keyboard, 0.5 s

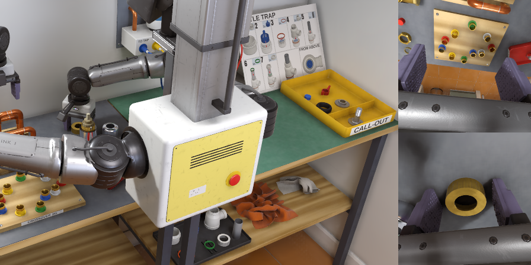R -279 1156 1691, 0 100 0, -98 0 19, 68. L -455 894 1417, 0 100 0, 83 0 56, 94. Camera 1172, 6 56 83, 99 -11 0

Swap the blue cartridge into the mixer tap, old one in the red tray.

R> d4 r88 s9 e11
